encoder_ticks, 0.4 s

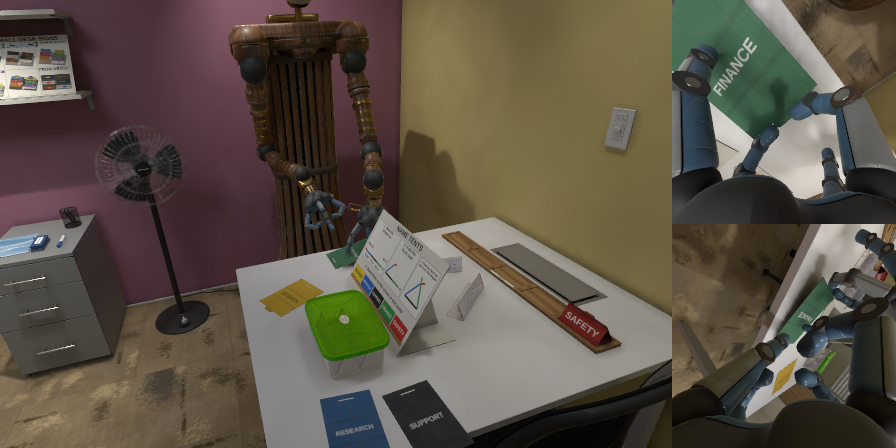R joints 6 -26 -20 116 -1 -46 19, 521 -44 80, 68 25 -68, 73 -27 63, 15, tips 0 0 179, 34 0 132, 0 35 132, -34 0 132. L joints 7 22 -30 77 11 -97 22, 672 94 41, -1 0 -100, -100 0 1, 29, tips 0 25 162, 116 0 177, 0 -24 162, -116 0 177. Torso joints 453. Base. Camera 2014 -464 814, -87 26 -42, 31 95 -5
2114,1755,1815,3373,2037,1529,2269,15,0,0,179,34,0,132,0,35,132,-34,0,132,2127,2303,1705,2922,2175,949,2303,29,0,25,162,116,0,177,0,-24,162,-116,0,177,453,0,0,2048

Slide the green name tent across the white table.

2114,1756,1815,3370,2038,1529,2269,15,0,0,179,34,0,132,0,35,132,-34,0,132,2135,2305,1683,2864,2183,1013,2307,14,0,11,152,116,0,177,0,-3,147,-116,0,177,454,0,0,2048
